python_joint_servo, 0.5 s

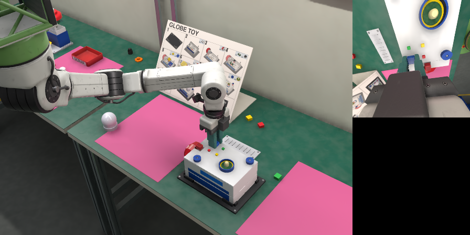R joints -38 55 80 87 -54 -96 37, 809 -91 114, 0 0 -100, -99 -16 0, 19. Torso joints 536. Base. Camera 142 -854 1068, 43 64 -64, 78 -62 -8
arm.servo_j([-0.667, 0.957, 1.404, 1.512, -0.948, -1.674, 0.653])
arm.gripper.move(0.019)
torso.move(0.536)
base.move(0.000, 0.000, 0.000)

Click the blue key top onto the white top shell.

arm.servo_j([-0.667, 0.946, 1.411, 1.497, -0.935, -1.659, 0.663])
arm.gripper.move(0.009)
torso.move(0.535)
